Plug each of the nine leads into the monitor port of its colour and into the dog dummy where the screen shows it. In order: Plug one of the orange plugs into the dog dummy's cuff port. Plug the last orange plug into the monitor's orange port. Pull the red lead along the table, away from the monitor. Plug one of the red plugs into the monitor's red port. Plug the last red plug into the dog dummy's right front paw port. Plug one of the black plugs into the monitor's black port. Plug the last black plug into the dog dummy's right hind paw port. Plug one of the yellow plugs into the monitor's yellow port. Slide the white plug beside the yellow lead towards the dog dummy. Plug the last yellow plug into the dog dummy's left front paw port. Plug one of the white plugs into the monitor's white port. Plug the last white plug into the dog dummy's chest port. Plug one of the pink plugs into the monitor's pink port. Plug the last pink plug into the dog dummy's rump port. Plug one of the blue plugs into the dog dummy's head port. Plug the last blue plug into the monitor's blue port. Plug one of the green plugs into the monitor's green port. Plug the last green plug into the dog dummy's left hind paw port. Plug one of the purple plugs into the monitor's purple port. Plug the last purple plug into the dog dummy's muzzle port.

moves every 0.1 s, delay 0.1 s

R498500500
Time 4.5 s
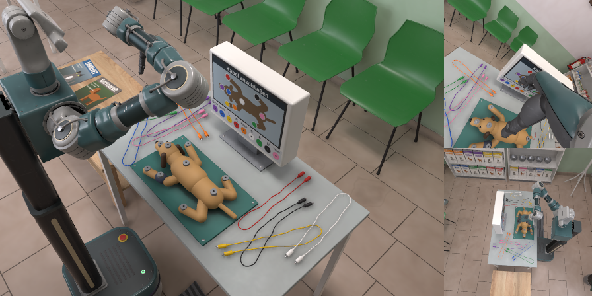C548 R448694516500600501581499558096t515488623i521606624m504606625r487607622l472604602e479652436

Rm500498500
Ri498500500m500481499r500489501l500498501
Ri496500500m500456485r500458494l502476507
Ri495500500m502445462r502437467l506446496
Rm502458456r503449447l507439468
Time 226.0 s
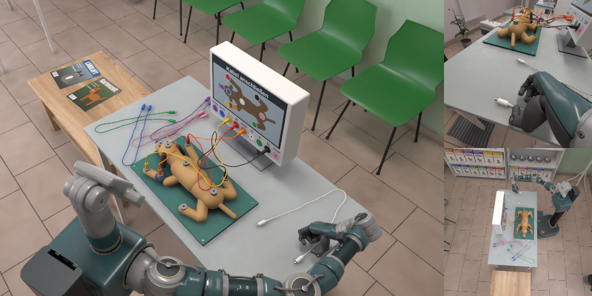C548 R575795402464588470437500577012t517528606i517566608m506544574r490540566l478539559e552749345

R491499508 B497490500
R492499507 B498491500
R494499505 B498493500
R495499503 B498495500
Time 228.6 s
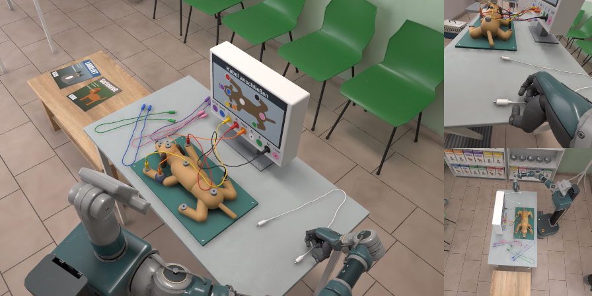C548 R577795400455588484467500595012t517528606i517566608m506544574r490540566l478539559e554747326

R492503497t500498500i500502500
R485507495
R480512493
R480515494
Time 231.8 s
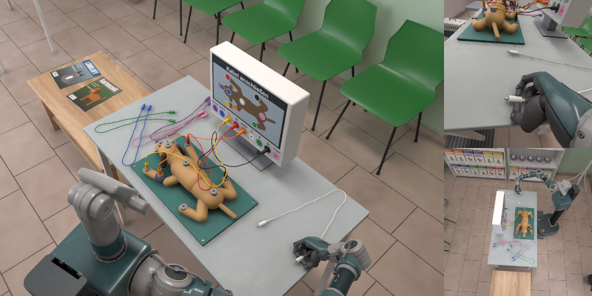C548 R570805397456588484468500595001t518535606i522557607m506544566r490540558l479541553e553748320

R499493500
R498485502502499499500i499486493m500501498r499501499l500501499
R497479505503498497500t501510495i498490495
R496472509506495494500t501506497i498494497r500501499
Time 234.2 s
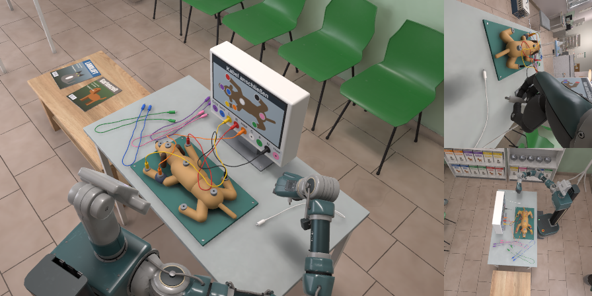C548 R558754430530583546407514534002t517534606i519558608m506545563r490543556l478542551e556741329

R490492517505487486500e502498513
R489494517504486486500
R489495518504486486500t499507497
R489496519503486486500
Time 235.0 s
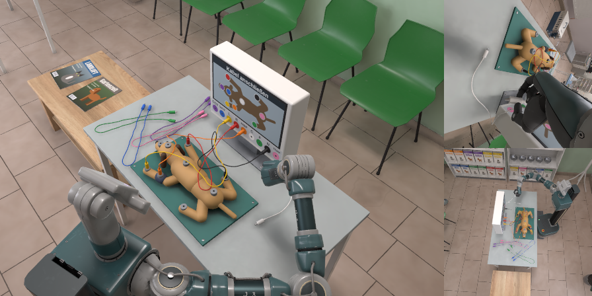C548 R551750445537565566412547503002t515534606i519558608m506545563r490543556l478542551e557740342

R489501520500486486500
R489501520500486486500
R488501520499485486500
R488502520498485486500
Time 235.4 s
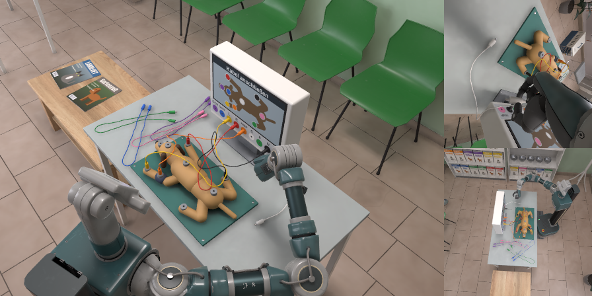C548 R546751455534557575426565484002t515534606i519558608m506545563r490543556l478542551e556739355

R488503520498486487500
R488503520498486487500
R487503519498486487500
R487503519497486486500
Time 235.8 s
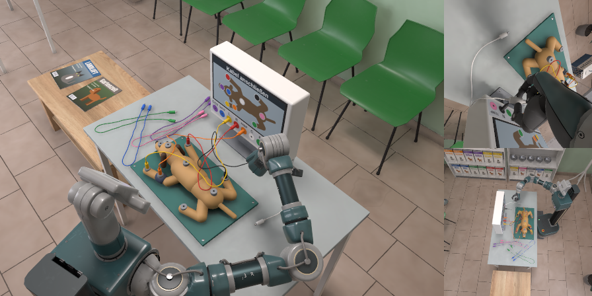C548 R542752463529554579442576470002t515534606i519558608m506545563r490543556l478542551e554738362

R487503519496486486500
R486504519496486487500
R486505519495486487500
R486504519495486487500
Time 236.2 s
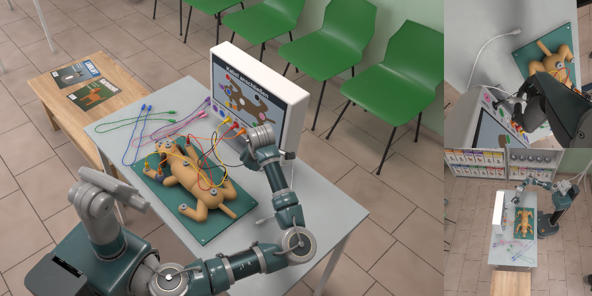C548 R536754472523553581469583454002t515534606i519558608m506545563r490543556l478542551e550736375

R486504518494487487500
R486505517494487487500
R485505517494487486500
R485505517493487486500
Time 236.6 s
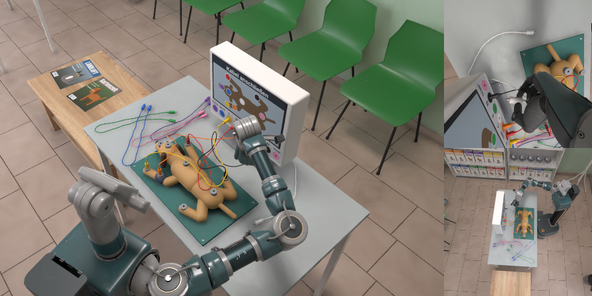C548 R530756480518557581494582443002t515534606i519558608m506545563r490543556l478542551e545733385

R485505517493487487500
R485505516493487487500
R485505515493488487500
R485503515492488486500
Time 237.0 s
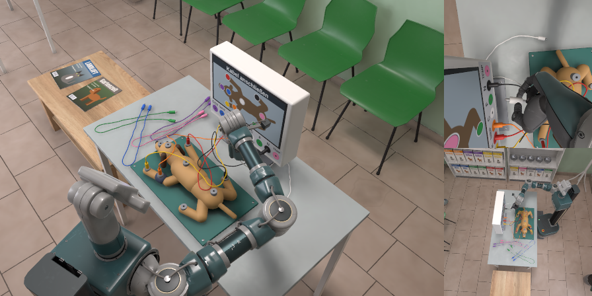C548 R525759487514562577521574437002t515534606i519558608m506545563r490543556l478542551e539730394

R485504516492488486500
R485505516492488486500
R486505516492488487500
R489508517493489487500
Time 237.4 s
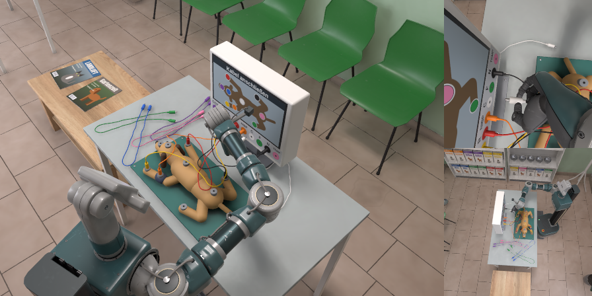C548 R519761493514568572546560434002t515534606i519558608m506545563r490543556l478542551e531727403

R493515519493490488500
R502523520495493491500
R511529518498497495500
R514529513i501492495
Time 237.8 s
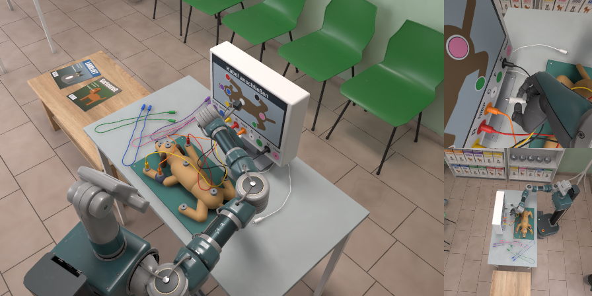C548 R520770501516571568559549436002t515534606i519557608m506545563r490543556l478542551e524729409

R512524509t501509496i501490494
R506515505500499500500t502510495i502489493
Rt501506497i502492496
R499500500
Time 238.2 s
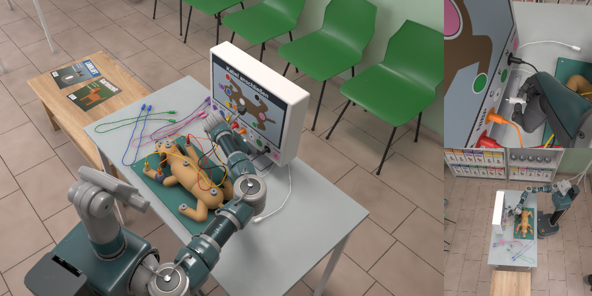C548 R523777504515571568560548436002t515534606i519557607m506545563r490543556l478542551e523733410

Ri501493496
hold
hold
hold
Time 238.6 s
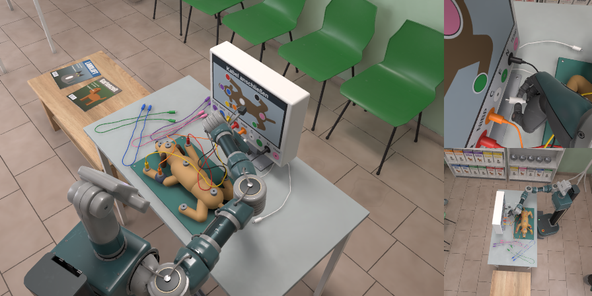C548 R523777504515571569560548436002t515534606i519557608m506545563r490543556l478542551e523733410

hold
R498499500
hold
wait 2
R504498500499499501500
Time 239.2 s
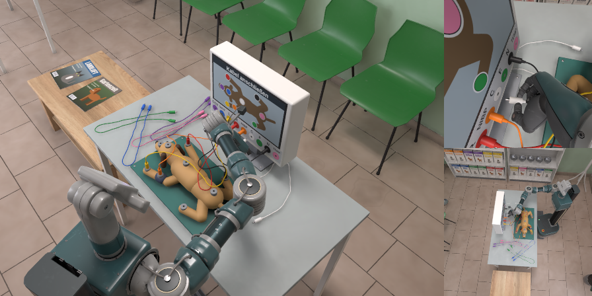C548 R523777505515571569560549436002t515534606i519557607m506545563r490543556l478542551e523733410

R510497501498498503500
R511497503498499503500
R508498503498499502500
R503498503
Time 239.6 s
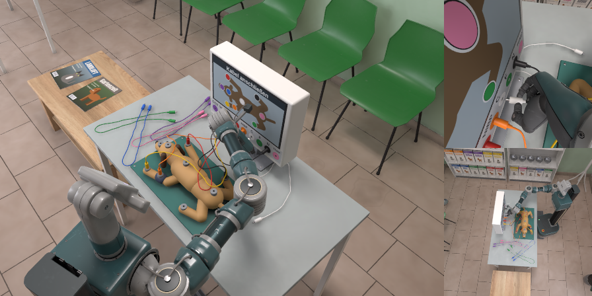C548 R527777506511574567559549436002t515534606i519557607m506545563r490543556l478542551e523732410

R503498502
R502499502
R502499502
R500498503
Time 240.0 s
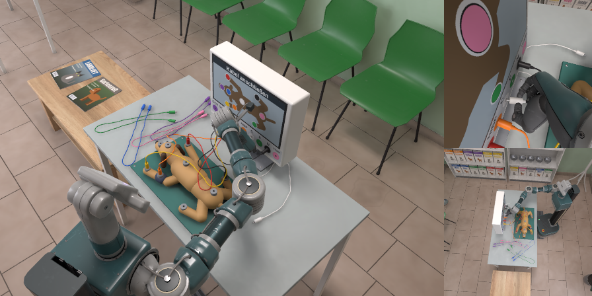C548 R528777507511574566559549436002t514534606i519557607m506545563r490543556l478542551e522732411

R497497504t504509496i501492496
R496496505t505510495i502491495
R497495505t504511495i502489495
R499496504t503513494i502488494
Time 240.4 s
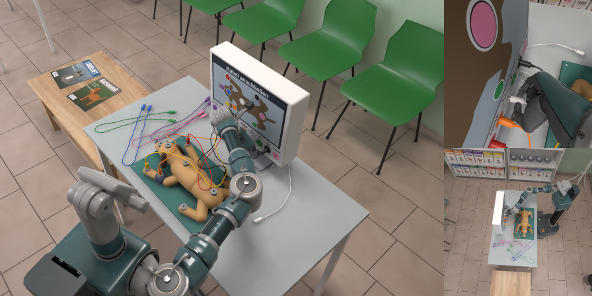C548 R527776508511574566559549436002t516535606i519557607m506545563r490543556l478542551e520732412

R500497503t503514493i503487493
Ri503486492
R500498502
hold
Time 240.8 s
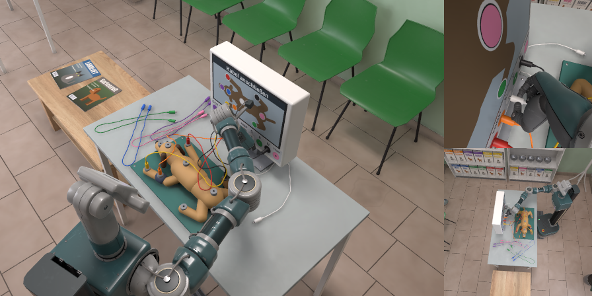C548 R528775508511574566559549436001t517535606i518558608m506545563r490543556l478542551e519732413

hold
R501498502
R502498504t504520487i505480486m500500501
R504498506t505525483i506476482
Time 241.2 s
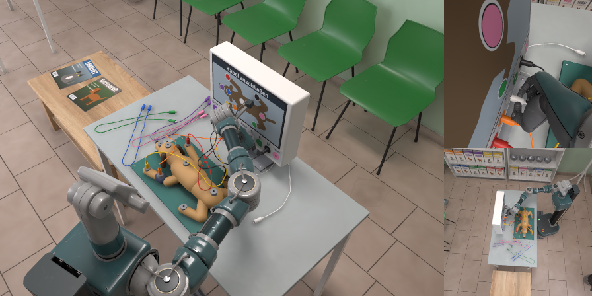C548 R528775509511574566559549436001t517535606i518558608m506545563r490543556l478542551e519732413

R506498508i506475481
Ri506475482
Rm500500499
R503497503
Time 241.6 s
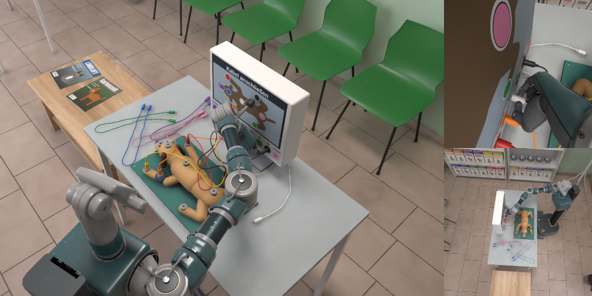C548 R528776510511574566559549435000t516537604i518558607m506545563r490543556l478542551e517732414

hold
Rt505522485i506476483
R500498500t504520488i505478486
R498499498t503514492i503484491
Rt501505497i501494497
Rt499500500i499500500
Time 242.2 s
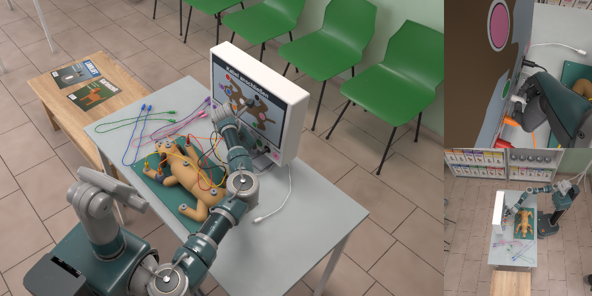C548 R528776509511574566559549436000t517536605i519558608m506545562r490543556l478542551e519732413

Rt499499500i499501500
R499500500t500499500i500501500
Rt500498499i500501499
Rt500495500i499505500m500500502r500499501l500499501
Rt501493501i500506500m500499506r500499502l500500503
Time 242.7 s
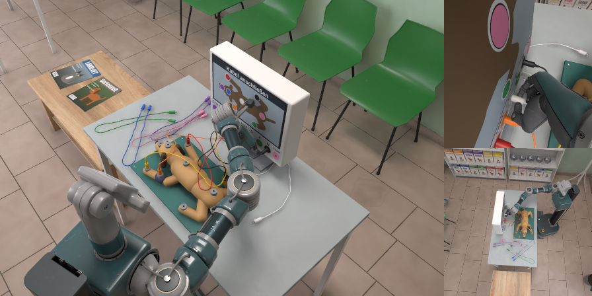C548 R529776510511574566559549436004t516534605i518561608m506545562r490543556l478542551e519732413

Ri499504500m500498507r500498506l500499504
Rt501499501i500501500m500499507r500499504l501498506
Rm500500506r500499506
Rr500499505l500499502
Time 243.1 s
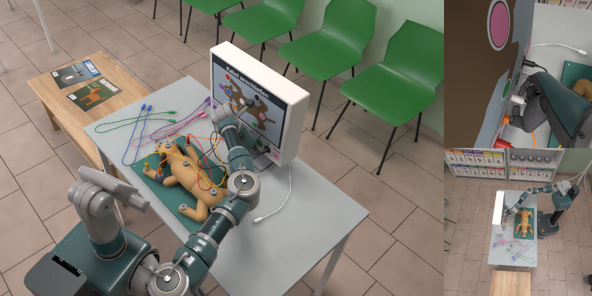C548 R528776510511574566559549436012t517528606i517566608m506543570r490541561l478541555e519732413

Rl500500502
Rm500501503
R499498498r500500501
R497490491m500501503l501499501
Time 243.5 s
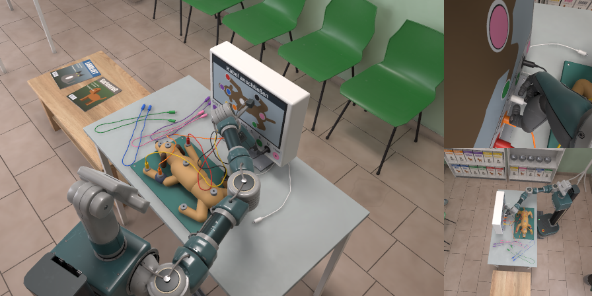C548 R528775509511574566559549436011t517529606i518566608m506544573r490540565l478540559e519731413

R496479483
R497470478503502502500m500499500
R500468477506504505500t500498500i500501500m500499499
R504474483509507507500
